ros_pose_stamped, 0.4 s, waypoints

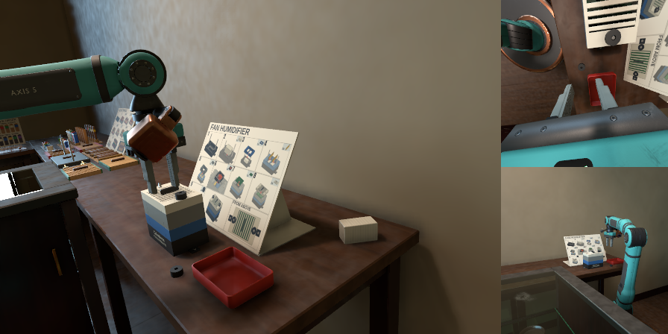R 433 -106 204, 0 0 -100, 98 19 0, 42. Camera 250 -765 407, 50 82 -27, 84 -54 -10
pose: {position: {x: 0.4325, y: -0.1059, z: 0.2040}, orientation: {x: 0.635, y: 0.772, z: 0.001, w: 0.003}}
gripper: {position: 0.0417}

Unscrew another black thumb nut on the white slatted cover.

pose: {position: {x: 0.4631, y: -0.0593, z: 0.2598}, orientation: {x: 0.862, y: 0.507, z: 0.002, w: 0.000}}
